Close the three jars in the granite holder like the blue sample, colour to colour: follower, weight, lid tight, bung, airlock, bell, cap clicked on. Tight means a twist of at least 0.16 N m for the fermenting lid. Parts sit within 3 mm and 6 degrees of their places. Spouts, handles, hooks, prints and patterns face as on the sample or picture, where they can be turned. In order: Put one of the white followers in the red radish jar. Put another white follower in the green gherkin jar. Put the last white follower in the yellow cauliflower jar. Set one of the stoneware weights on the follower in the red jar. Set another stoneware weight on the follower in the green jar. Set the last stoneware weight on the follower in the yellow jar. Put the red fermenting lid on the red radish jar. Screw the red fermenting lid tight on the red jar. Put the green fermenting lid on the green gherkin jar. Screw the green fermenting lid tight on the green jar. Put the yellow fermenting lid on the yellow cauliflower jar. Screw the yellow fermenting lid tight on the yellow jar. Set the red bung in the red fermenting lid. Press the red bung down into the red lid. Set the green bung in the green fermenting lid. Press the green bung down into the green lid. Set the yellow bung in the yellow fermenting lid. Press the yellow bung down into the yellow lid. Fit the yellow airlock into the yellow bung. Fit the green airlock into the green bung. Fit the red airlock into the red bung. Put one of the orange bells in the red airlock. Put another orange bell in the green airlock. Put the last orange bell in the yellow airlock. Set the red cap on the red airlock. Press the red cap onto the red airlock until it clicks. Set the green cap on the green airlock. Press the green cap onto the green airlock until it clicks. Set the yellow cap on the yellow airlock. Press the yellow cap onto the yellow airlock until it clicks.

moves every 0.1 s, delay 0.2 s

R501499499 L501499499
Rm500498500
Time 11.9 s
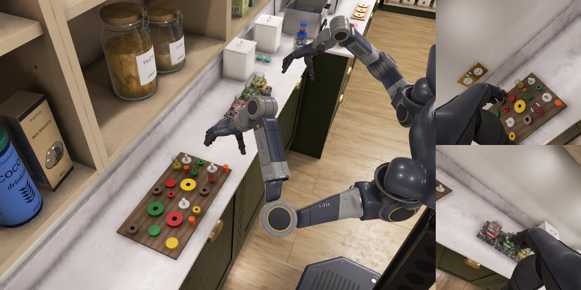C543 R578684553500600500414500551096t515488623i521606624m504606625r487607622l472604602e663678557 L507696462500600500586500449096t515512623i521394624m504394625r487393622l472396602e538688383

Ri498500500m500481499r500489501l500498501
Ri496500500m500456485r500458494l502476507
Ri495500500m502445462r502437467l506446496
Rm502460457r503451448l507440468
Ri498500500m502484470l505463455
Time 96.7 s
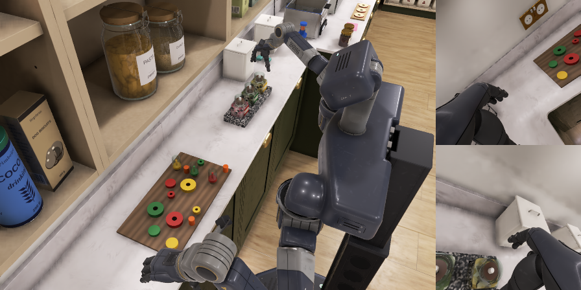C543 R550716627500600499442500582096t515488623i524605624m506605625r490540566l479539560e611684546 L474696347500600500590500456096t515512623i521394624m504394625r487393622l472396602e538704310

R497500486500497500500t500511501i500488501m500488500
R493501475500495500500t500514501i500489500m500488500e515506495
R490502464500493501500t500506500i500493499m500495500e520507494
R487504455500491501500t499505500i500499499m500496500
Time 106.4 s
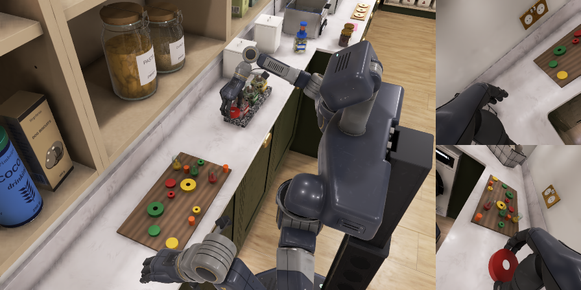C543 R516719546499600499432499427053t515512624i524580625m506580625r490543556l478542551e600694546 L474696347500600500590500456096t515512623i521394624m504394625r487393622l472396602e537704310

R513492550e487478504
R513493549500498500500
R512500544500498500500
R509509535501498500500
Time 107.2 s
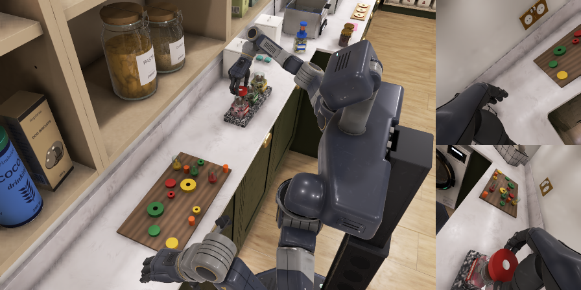C543 R524721579500600499436499423053t516512624i524580625m506580625r490543556l478542551e589684547 L474696347500600500590500456096t515512623i521394624m504394625r487393622l472396602e538704310

R501500499
hold
R501500499
R501503499
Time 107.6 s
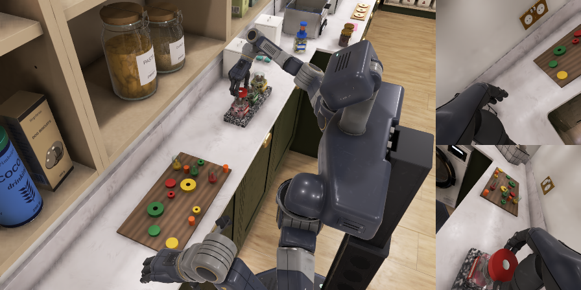C543 R524722579500600500436500423053t516512624i524580625m506580625r490543556l478542551e589684547 L474696347500600500590500456096t515512623i521394624m504394625r487393622l472396602e538704310

R501506498
R501508498
R501508499
R501508499
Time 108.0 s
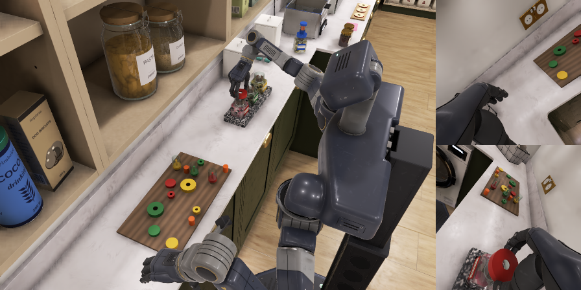C543 R524724578500600500436500423053t516512624i524580625m506580625r490543556l478542551e589686547 L474696347500600500590500456096t515512623i521394624m504394625r487393622l472396602e538704310

R501507499
Rt500513499
hold
hold
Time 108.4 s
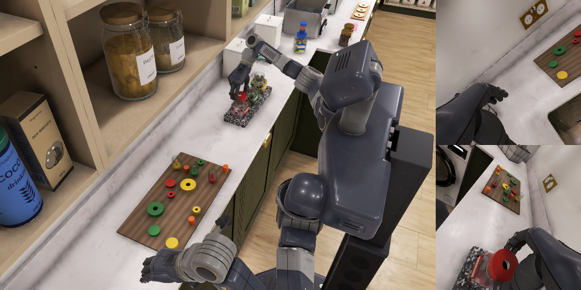C543 R524727578500600500436500423053t516512624i524580625m506580625r490543556l478542551e589687547 L474696347500600500590500456096t515512623i521394624m504394625r487393622l472396602e538704310

R501501500500511500500e513504501
R501501500500524500500
R501501500500536500500
R501501500500545500500e546518493
R501501500500549500500
